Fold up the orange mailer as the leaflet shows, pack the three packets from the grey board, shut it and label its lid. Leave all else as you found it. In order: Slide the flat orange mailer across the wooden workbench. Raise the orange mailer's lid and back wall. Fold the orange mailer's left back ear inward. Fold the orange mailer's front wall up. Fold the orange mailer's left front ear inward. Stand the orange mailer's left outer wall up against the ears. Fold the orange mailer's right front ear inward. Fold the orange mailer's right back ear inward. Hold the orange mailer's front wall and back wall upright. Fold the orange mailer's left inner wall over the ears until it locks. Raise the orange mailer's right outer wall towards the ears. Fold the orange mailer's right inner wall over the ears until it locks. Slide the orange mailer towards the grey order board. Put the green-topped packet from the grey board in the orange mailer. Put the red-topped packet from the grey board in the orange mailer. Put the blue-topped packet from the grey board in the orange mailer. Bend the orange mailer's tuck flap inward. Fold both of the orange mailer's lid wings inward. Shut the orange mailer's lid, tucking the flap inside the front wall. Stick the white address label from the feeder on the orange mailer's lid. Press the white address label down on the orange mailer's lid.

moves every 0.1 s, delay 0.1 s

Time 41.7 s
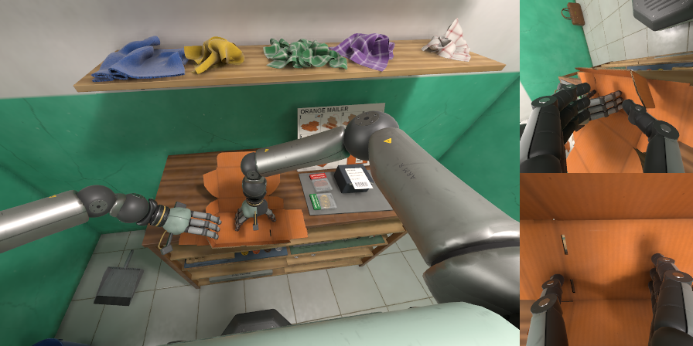C548 R495670346499600500401499488126t500425645i523573647m500574647r477574647e556557333 L459647324574567504434572522047t500533645i523468647m500468647r477468647e362566267 E493548

R502511490499493498500
R502511490499492499500t500513504i500495502
R502510490499491499500m500494502r500493502
R502510491t500513504
Rt500512504i500496502m500495501r500495501
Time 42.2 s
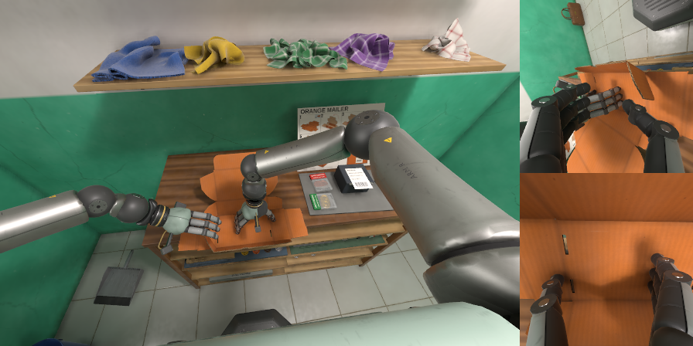C548 R495669344499600500402499479126t500425645i523572647m500573647r477573647e556557333 L459647324574567504434572522047t500533645i523468647m500468647r477468647e362566267 E493548

hold
Rm500496501
R503509494i500497501r500496501 L499501497500498499500t500498500i500502500m500502500r500502500
R504500494t500511504 L490509487501491495500t500494500i500505500m500505500r500505500
R506490495i500497501m500497501 L479517477501484491500t500491500i500508500m500508500r500508500
R515489500500502499500t500508503r500498501 L473522469502480489500t500489500i500511500m500511500r500511500
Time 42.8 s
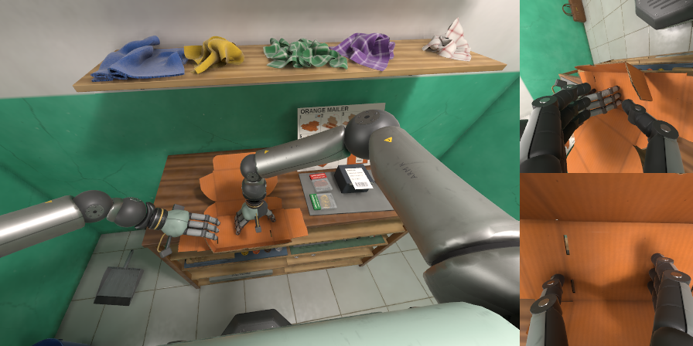C548 R496669343500600499402499478126t500428646i523572648m500571647r477571647e556556332 L457648322576565508435574519045t500532645i523470647m500470647r477470647e360567261 E493548

R525493504500505499500t500498499i500502499m500503499r500503499 L472524468502478488500t500496499i500501500m500501500r500501500
R531499506500506499500t500492497i500503499m500504499r500505499 L472525469502477487500t500486495i500507498m500507498r500507498
R530503507500505500500t500490497m500504499e520499499 L473527473502479486500t500475489i500513496m500513496r500513496
R518509504500503500500t500492497i500502499e509502499 L483530484502485483500t500468484i500519494m500519494r500519494
R507514501 L492534494502492480500t500475487
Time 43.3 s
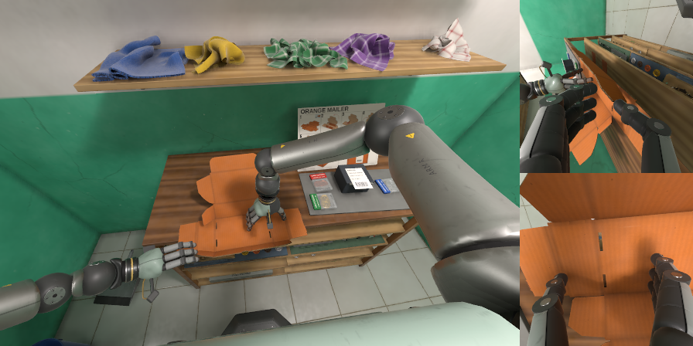C548 R508667346501600499401501485126t500429647i523573647m500573647r477573647e567554333 L442661307579546541451587497017t500516642i523481645m500481645r477481645e355567238 E493548

R501513499 L499529505502497483500t500514507i500494503m500494503r500494503e515542521
R501510499 L501521513502499488500i500490505m500493504r500490505e516536520
R501510499i500501500 L501509525502500494500t500520510e512523517
L499503531
L498500533500500501500
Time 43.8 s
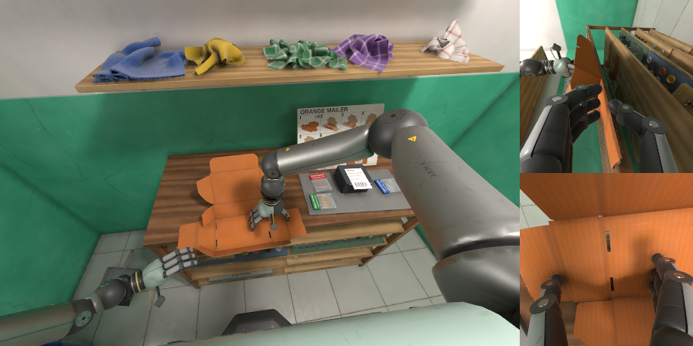C548 R509670347499600499401499486126t500424645i523573647m500574647r477574647e569556333 L440675312585523548476597497014t500515643i523483646m500483646r477483646e362586247 E493548

L498499527498500504500
Rm500501500 L500498518497501512500
L503497507496502521500
Rt500501501 L505497502494503527500
L506497500492504531500
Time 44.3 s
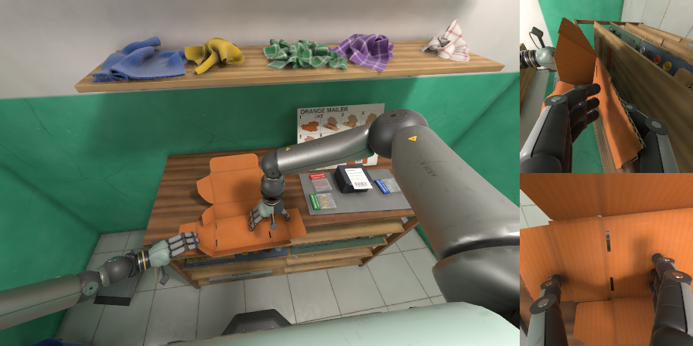C548 R509670347499600499401499486126t500424645i523573647m500574647r477574647e569556333 L440674324580538546460591494020t500519645i523482646m500482647r477482646e361581252 E493548

Ri500502499 L506496500491505531500
Rt500502501 L506495502489506530500e502483525
Rm500501499 L507496503487506530500e509488540
Rt500502500 L506496504486506530500e517492552
L507498504486504530500e527495563
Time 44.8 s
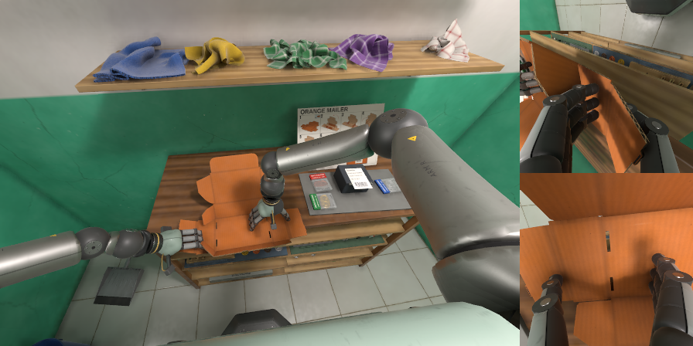C548 R509670347499600499401499486126t500424645i523574647m500574647r477574647e569556333 L441673325549582528417554488020t500520645i523480647m500481647r477482647e360569261 E493548

L508500506487503530500i500503499e538495572
Rm500501500 L508498509489502527500i500504499
Rr500499500 L507498512490501524500
Rt500502501 L508499512492500518500t500498499
L511499512494499513500t500497499i500502501
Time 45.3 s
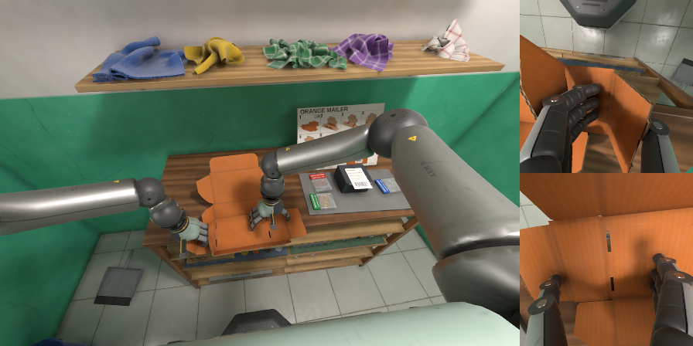C548 R509670347499600500401499486126t500424644i523575646m500574646r477575646e568556333 L442671328505600507401506488023t500522646i523482646m500482647r477482647e378566293 E493548

Rt500502502 L512500511495499510500t500495498e541494533
L513500510495499509500i500499501e540489530
Rt500503502 L511500508497499505500t500492497i500497501e526493518
Rr500499501 Lt500490497i500496501
R501509497499499498500 Lt500493498i500499501m500499501
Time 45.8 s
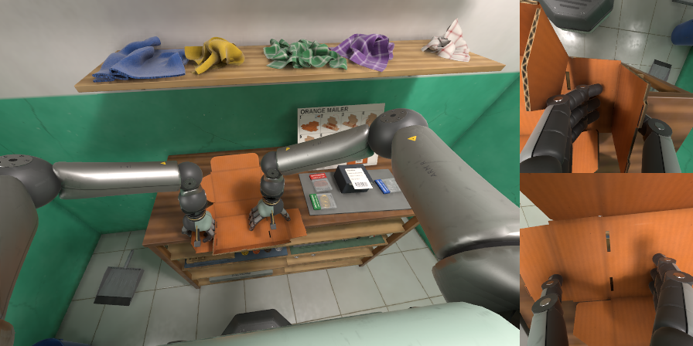C548 R509670347499600499401499487126t500424645i523574646m500574646r477574646e568556333 L445670332486599498402486488025t500526646i523485646m500484646r477483646e396562308 E493548

Lt500492498i500501500m500501500r500501500
Rt500503501 Lt500489496i500503499m500503499r500503499
Lt500487496i500504499m500504499r500504499
Ri500500501 Lm500503499
Rt500503501r500498501
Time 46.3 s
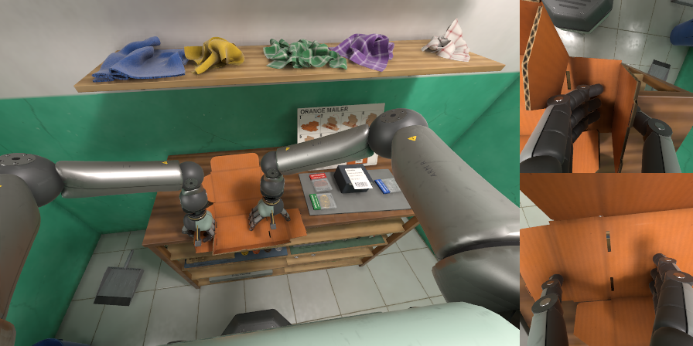C548 R509670347500600499401499488126t500424645i523575646m500574646r477575646e568556333 L445670332485599498402485488021t500525645i523487646m500486646r477485646e397562308 E493548

Ri500499500 Lt500491497r500501500
Ri500499500m500500501 Lt500493497i500499500m500499500r500499500
Lt500495499i500498501m500498501r500498501
L505501498501499496500t500497499i500495501m500496501r500495501
L502500489502497489500t500512503i500479504m500480504r500480504
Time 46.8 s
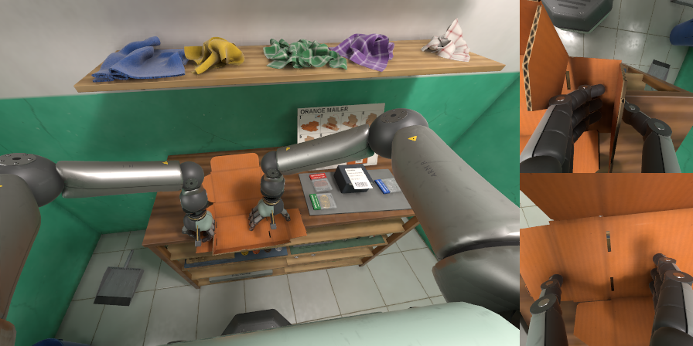C548 R509670347499600499401499488126t500424645i523575646m500575647r477575646e569556333 L445670332485599498402485488019t500523645i523489645m500486645r477486645e397562308 E493548

Rm500499500r500497501 L499498481502495483500t500534503i500459504m500465504r500465504
Ri500498500 L498497477502494481500t500539500i500456502m500456501r500457501
L499497480503495481500t500539496i500463498m500463498r500463498
L501497487504495481500t500528494i500467492m500476496
Ri500498501m500499500r500497502 L503498494505494481500t500513496i500472491
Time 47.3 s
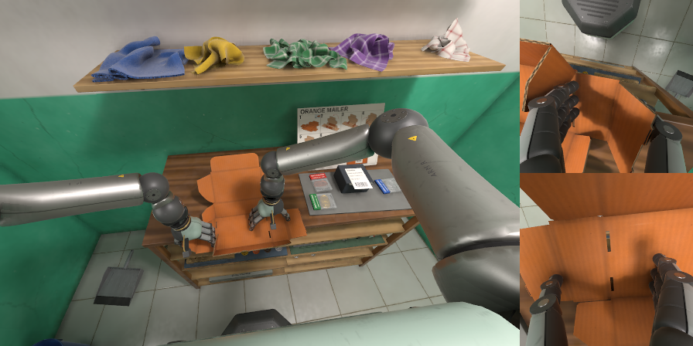C548 R509670347499600499401499487126t500424645i523574646m500574647r477574646e569556332 L444669323512599502403513480095t500558648i523447650m500444649r477445649e376563291 E493548

Rt500504502 L504498499506494481500t500504499i500476491
L503497501506494480500i500485494r500498499
L503496503506494480500i500493497
L503496503506494480500t500499500i500499500
L503496502508493480500t500498501i500505503e489503470
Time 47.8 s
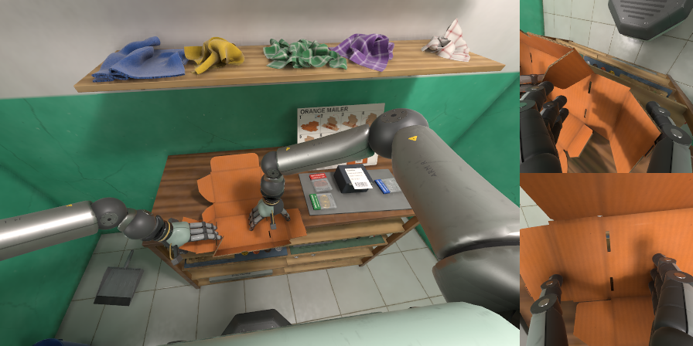C548 R509670347499600499401499487126t500424645i523574646m500574646r477574647e569556333 L446667323546587515417549473119t500570644i523419641m500433646r477433647e362567268 E493548

Rt500505502r500498501 L502496502509493480500i500512505
L502495501509493480500i500513505
Ri500498501 L501494501509493481500
L500494500509493482500i500506502
L501493499508494484500
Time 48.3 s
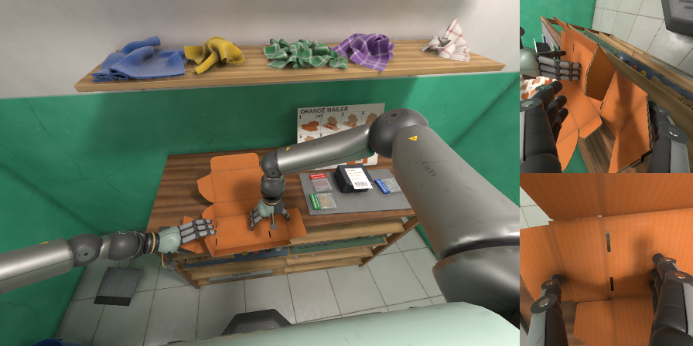C548 R509670347499600500401499487126t500424645i523574646m500574646r477574647e569556333 L447664324571561535445579473118t500568645i523430646m500433646r477433647e358569254 E493548

Rr500498500 L501492499507495487500
L502488499506497490500t500500499
L503482499504499494500
Rt500505502i500498502 L506478501502501498500t500499500
L511476505498504503500
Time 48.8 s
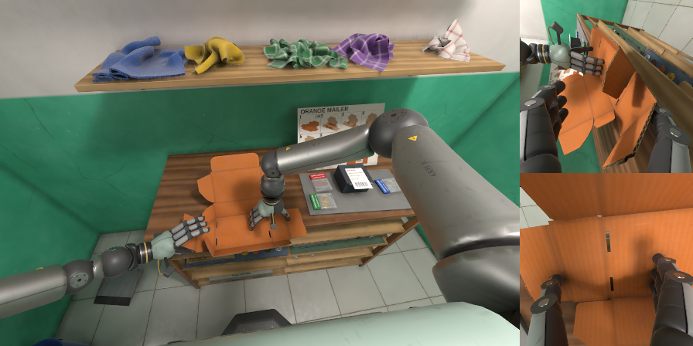C548 R510670347499600499401499487126t500424645i523574646m500574646r477574646e569556333 L448658323579540546465592480120t500570644i523433647m500433646r477433647e357572248 E493548

Rm500499501 L516479508495507509500
L519486511493509515500t500496501
Rt500505502i500497501 L520493513492510519500t500495502
L521496514491510521500e512492547
Rr500497502 L521500512491510522500t500495502e518489556
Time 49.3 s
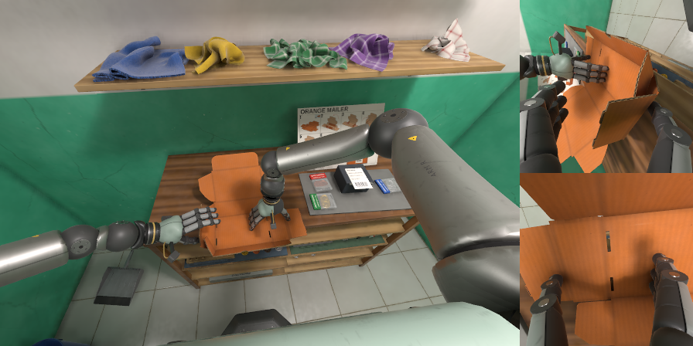C548 R510670347499600499401499487126t500424645i523575647m500574647r477574646e569556333 L455649328575559532446581478121t500571644i523433647m500433646r477433647e358567256 E493548

Ri500497500 L520504510492510524500t500495502e525491560
Rt500506502 L519509509493509526500t500495502e534490565
L518512509493509527500t500495502e545488569
L517513508494508527500
L514514507494506527500t500495501
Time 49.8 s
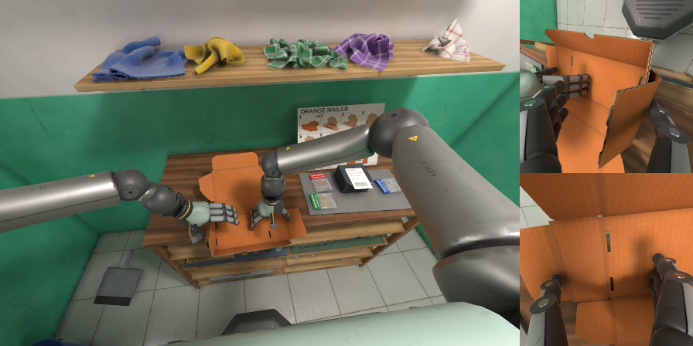C548 R510670347499600499401499487126t500424645i523574646m500574647r477574647e569556333 L465653332544589510413545481119t500570645i523433647m500433646r477433647e373561288 E493548

Rr500497501 L510515506495504526500t500495501
L507515505496502525500t500495501
Rm500498500 L505516504496501524500e565496535
L503515505497500520500e562494527
L501515505497500518500e557493520
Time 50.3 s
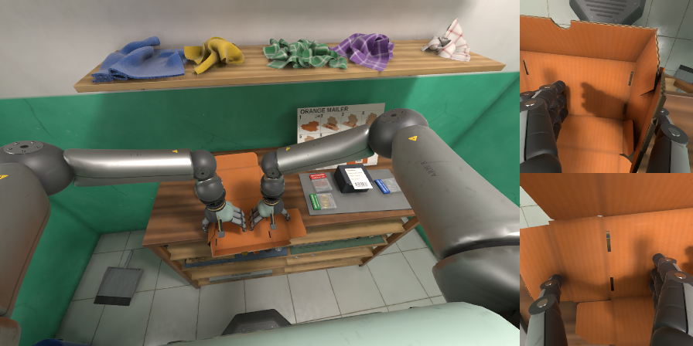C548 R509670347499600499401499487126t500424644i523574646m500574647r477574646e568556332 L468661335500600499401500486117t500567645i523433647m500433646r477433647e405558313 E493548

Rt500506503i500497502 L500514504497500515500t500498500e553494515
Rm500498501 L499511503497500511500e541495509
L500506503499500506500t500499500
hold
Ri500496501 L499501500
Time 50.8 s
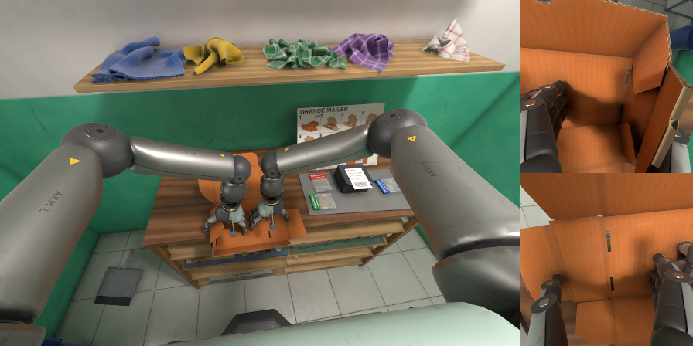C548 R509670347499600499401499487126t500424645i523575647m500574646r477575646e568556332 L468667336477597495404476486116t500567645i523433647m500433646r477433647e428555319 E493548

Rr500496501 Lt500500501
hold
Rm500498502r500496502 L500503500
L500506500
L500507500t500499500
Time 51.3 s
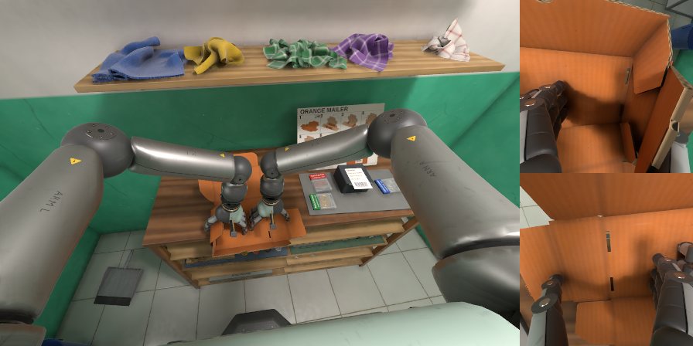C548 R509670347500600499401500487126t500424645i523574646m500575647r477574646e568556333 L468667337477597495404476486118t500569645i523433647m500433646r477433646e428555319 E493548

Ri500496502m500497501 L499508500
L499509500
L499509500i500499500
L499509500
Rt500506502 L499509500
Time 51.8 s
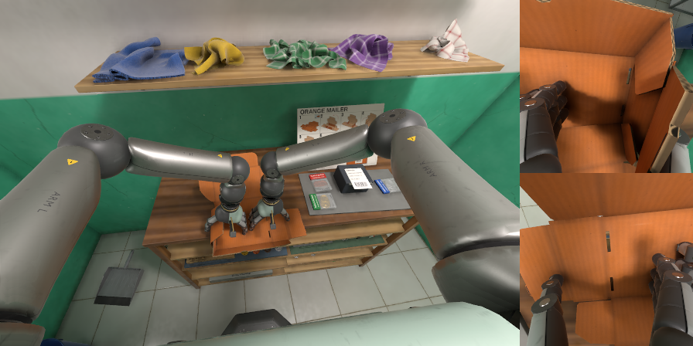C548 R509670347499600499401499487126t500424645i523574647m500574647r477574647e568556333 L468667337479598496403479486118t500569645i523434647m500433646r477434646e427555320 E493548

Lm500500501r500498501
hold
Lt500498501
L499509500498499504500r500497500
Rm500497500r500496501
Ri500496501 Lr500496499
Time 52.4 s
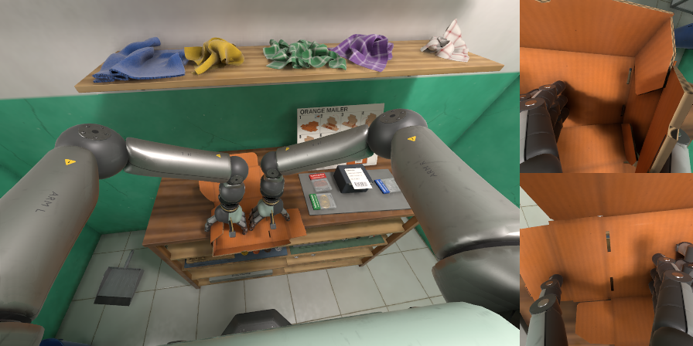C548 R509670347499600499401499487126t500424645i523574647m500574647r477574647e568556333 L468667337480598496403479486118t500569645i523433647m500433647r477434647e426555320 E493548

R505502498t500506501i500495500m500495500r500495500 L499510500t500497501
R512490499499499499500t500508500i500492500m500493500r500492500 Lm500500499
R523481499500497504500t500510500i500490500m500491500r500490500 Lr500496499
R533476498500496511500t500510499i500491500m500490500r500490500 Lr500495499
R535477490500494517500t500509500i500490500m500489500r500490500
